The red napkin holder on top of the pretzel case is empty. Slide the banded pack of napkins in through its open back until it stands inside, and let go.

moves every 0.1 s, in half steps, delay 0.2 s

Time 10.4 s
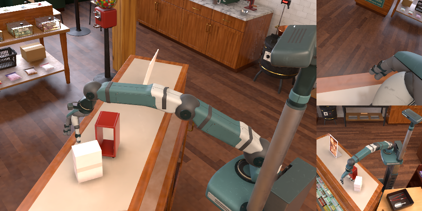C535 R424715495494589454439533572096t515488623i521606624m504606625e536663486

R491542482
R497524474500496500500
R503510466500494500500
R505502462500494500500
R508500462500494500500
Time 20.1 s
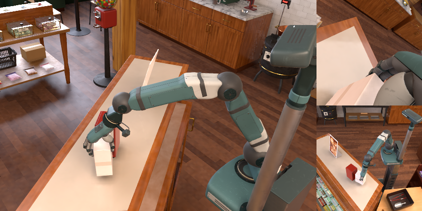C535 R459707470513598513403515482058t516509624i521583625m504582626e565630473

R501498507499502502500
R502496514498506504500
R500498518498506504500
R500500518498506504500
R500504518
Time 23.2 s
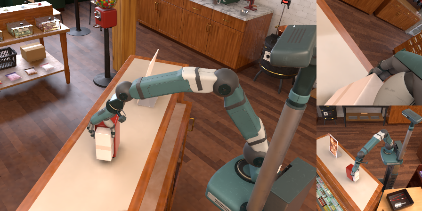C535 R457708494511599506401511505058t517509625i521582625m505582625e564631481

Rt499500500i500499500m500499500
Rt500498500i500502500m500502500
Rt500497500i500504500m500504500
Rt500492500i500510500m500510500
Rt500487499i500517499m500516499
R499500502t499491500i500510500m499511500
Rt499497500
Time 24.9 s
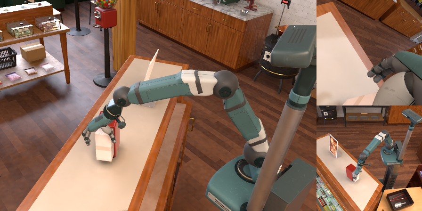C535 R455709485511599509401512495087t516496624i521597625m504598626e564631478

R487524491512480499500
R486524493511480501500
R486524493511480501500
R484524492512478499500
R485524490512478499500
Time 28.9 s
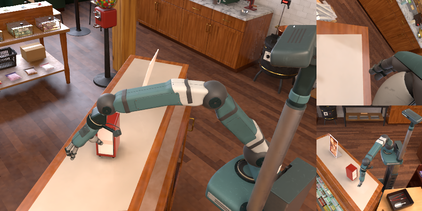C535 R444706469500594535415518451096t515487623i522605624m504606626e554638472

hold
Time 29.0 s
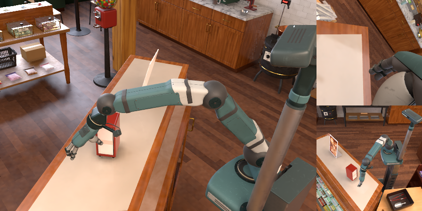C535 R444706469500594535415518451096t515487623i522605624m504606626e554638472

hold
hold
hold
hold
hold
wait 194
done
